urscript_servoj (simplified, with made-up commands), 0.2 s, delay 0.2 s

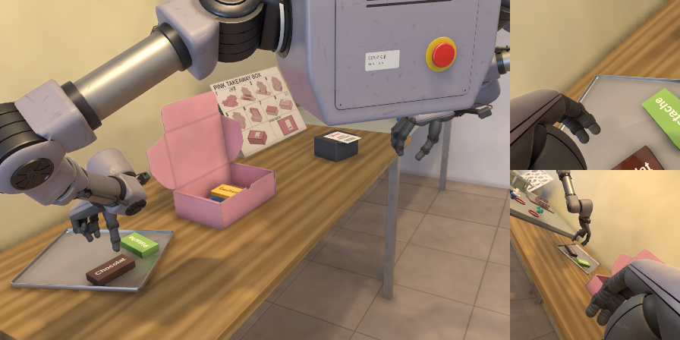R joints -32 81 135 116 -35 -69, 290 -239 982, 6 34 -94, 16 93 34, 34, tips 15 22 125, 23 71 126, 5 71 125, -13 72 122, -33 72 109. L joints -50 62 118 -3 -51 94, 299 504 872, 0 0 -100, -79 -61 0, 72, tips 15 -3 125, 24 -90 126, 5 -89 125, -11 -40 66, -27 -38 59. Torso joints 518. Base. Camera -679 341 1387, 91 -18 -37, -22 -97 -6
right: servoj([-0.5511, 1.4115, 2.3501, 2.0205, -0.6049, -1.2109])
right: rq_move(164)
right: set_thumb([0.015, 0.022, 0.125])
right: set_index([0.023, 0.071, 0.126])
right: set_middle([0.005, 0.071, 0.125])
right: set_ring([-0.013, 0.072, 0.122])
right: set_little([-0.033, 0.072, 0.109])
left: servoj([-0.8651, 1.0767, 2.0566, -0.0515, -0.8984, 1.6357])
left: rq_move(64)
left: set_thumb([0.015, -0.003, 0.125])
left: set_index([0.024, -0.090, 0.126])
left: set_middle([0.005, -0.089, 0.125])
left: set_ring([-0.011, -0.040, 0.066])
left: set_little([-0.027, -0.038, 0.059])
set_torso([0.518])
set_base([0.000, 0.000, 0.0000])

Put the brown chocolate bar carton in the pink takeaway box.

right: servoj([-0.5525, 1.4143, 2.3498, 2.0244, -0.6027, -1.2135])
right: rq_move(163)
right: set_thumb([0.015, 0.021, 0.125])
right: set_index([0.022, 0.072, 0.126])
right: set_little([-0.034, 0.073, 0.110])
left: servoj([-0.6662, 0.7437, 1.9067, -0.0619, -0.8595, 1.2816])
left: rq_move(79)
left: set_thumb([0.015, -0.006, 0.125])
left: set_index([0.024, -0.088, 0.126])
left: set_middle([0.005, -0.086, 0.125])
set_base([0.000, 0.000, 0.0004])
